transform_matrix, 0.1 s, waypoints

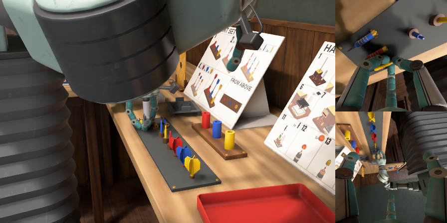R 380 -318 1087, -13 72 -68, -80 33 50, 142, tips 0 -82 147, 71 41 147, -71 41 147. L 433 42 805, 0 1 -100, -16 -99 -2, 7, tips 0 10 146, 12 -6 146, -10 -5 147. Base. Camera 82 -823 1164, 42 85 -32, 89 -45 -1
right matrix: -0.588 -0.798 -0.129 0.380 -0.611 0.334 0.718 -0.318 -0.530 0.501 -0.684 1.087; gripper: 0.142; thumb: 0.000 -0.082 0.147; index: 0.071 0.041 0.147; middle: -0.071 0.041 0.147
left matrix: 0.986 -0.165 0.003 0.433 -0.165 -0.986 0.015 0.042 0.001 -0.015 -1.000 0.805; gripper: 0.007; thumb: 0.000 0.010 0.146; index: 0.012 -0.006 0.146; middle: -0.010 -0.005 0.147
base: 0.000 0.000 0.000

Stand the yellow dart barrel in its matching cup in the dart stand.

right matrix: -0.588 -0.798 -0.129 0.380 -0.611 0.334 0.718 -0.318 -0.530 0.501 -0.684 1.088
left matrix: 0.993 -0.113 0.029 0.455 -0.098 -0.946 -0.310 0.020 0.063 0.305 -0.950 0.883; gripper: 0.000; thumb: 0.000 0.006 0.144; index: 0.006 -0.003 0.144; middle: -0.003 -0.002 0.144
